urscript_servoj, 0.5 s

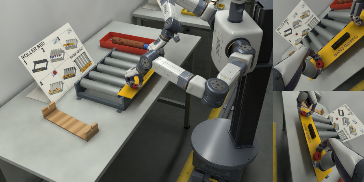R joints 119 22 -106 119 -106 70 -91, 469 12 107, 0 -1 -100, 97 23 0, 37, tips 15 21 124, 24 72 125, 6 72 125, -10 40 66, -22 39 59. L joints 91 55 -80 97 90 -65 3, 594 216 106, -1 1 -100, -76 65 1, 23, tips 15 -28 124, 24 -66 125, 7 -66 125, -10 -43 56, -22 -42 51. Torso joints 570. Base. Camera 626 1477 1032, -2 -80 -60, -100 7 -5
servoj([2.0814, 0.3827, -1.8471, 2.0797, -1.8521, 1.2220, -1.5819]) # right
rq_move(158) # right
set_thumb([0.015, 0.021, 0.124]) # right
set_index([0.024, 0.072, 0.125]) # right
set_middle([0.006, 0.072, 0.125]) # right
set_ring([-0.010, 0.040, 0.066]) # right
set_little([-0.022, 0.039, 0.059]) # right
servoj([1.5949, 0.9574, -1.3901, 1.7001, 1.5763, -1.1343, 0.0491]) # left
rq_move(195) # left
set_thumb([0.015, -0.028, 0.124]) # left
set_index([0.024, -0.066, 0.125]) # left
set_middle([0.007, -0.066, 0.125]) # left
set_ring([-0.010, -0.043, 0.056]) # left
set_little([-0.022, -0.042, 0.051]) # left
set_torso([0.570])
set_base([0.000, 0.000, 0.0000])

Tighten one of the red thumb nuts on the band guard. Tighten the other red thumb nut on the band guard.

servoj([1.9611, 0.5711, -1.7929, 2.0101, -1.5890, 0.8439, -2.6053]) # right
rq_move(185) # right
set_thumb([0.015, 0.023, 0.124]) # right
set_index([0.024, 0.064, 0.125]) # right
set_middle([0.006, 0.068, 0.125]) # right
set_little([-0.021, 0.039, 0.060]) # right
servoj([1.5912, 0.9584, -1.3891, 1.6961, 1.5843, -1.1332, 0.0317]) # left
rq_move(236) # left
set_thumb([0.011, -0.063, 0.108]) # left
set_index([0.021, -0.047, 0.118]) # left
set_middle([0.006, -0.048, 0.117]) # left
set_ring([-0.011, -0.043, 0.055]) # left
set_torso([0.571])
set_base([0.000, 0.000, -0.0004])
